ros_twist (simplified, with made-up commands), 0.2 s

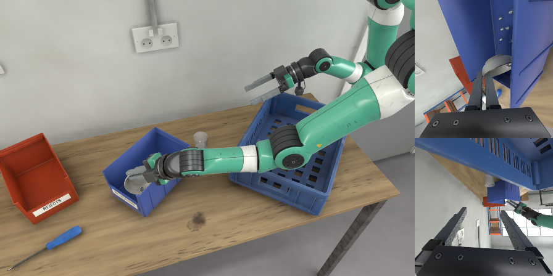R 317 -65 198, 83 35 -44, -33 94 13, 80. L 621 280 109, 81 -10 -58, -52 31 -79, 5. Base. Camera 279 761 825, 16 -68 -72, -98 -22 0

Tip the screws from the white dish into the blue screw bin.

right_twist: {linear: {x: 0.000, y: 0.000, z: 0.000}, angular: {x: 0.00, y: 0.00, z: 0.00}}
right_gripper: {position: 0.080}
left_twist: {linear: {x: 0.011, y: 0.024, z: 0.004}, angular: {x: -0.73, y: 0.11, z: 0.13}}
left_gripper: {position: 0.000}
cmd_vel: {linear: {x: 0.000, y: 0.000}, angular: {z: 0.00}}
